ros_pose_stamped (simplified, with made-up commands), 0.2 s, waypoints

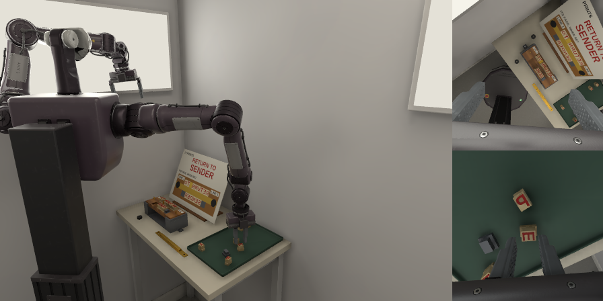R 161 -569 56, 0 0 -100, 31 -95 0, 28. L 452 -44 612, 13 -9 -99, 9 -99 10, 110. Base. Camera -885 -577 738, 96 6 -28, 6 -100 -1
right_pose: {position: {x: 0.1609, y: -0.5693, z: 0.0557}, orientation: {x: -0.988, y: -0.157, z: 0.001, w: 0.002}}
right_gripper: {position: 0.0284}
left_pose: {position: {x: 0.4520, y: -0.0443, z: 0.6122}, orientation: {x: 0.996, y: 0.048, z: 0.063, w: 0.047}}
left_gripper: {position: 0.1100}
base: {forward: 0.0000, left: 0.0000, turn_left: 0.000}

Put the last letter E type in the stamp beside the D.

right_pose: {position: {x: 0.1600, y: -0.5719, z: 0.0555}, orientation: {x: -0.988, y: -0.157, z: 0.000, w: -0.001}}
left_pose: {position: {x: 0.4513, y: -0.0426, z: 0.6126}, orientation: {x: 0.996, y: 0.048, z: 0.063, w: 0.047}}
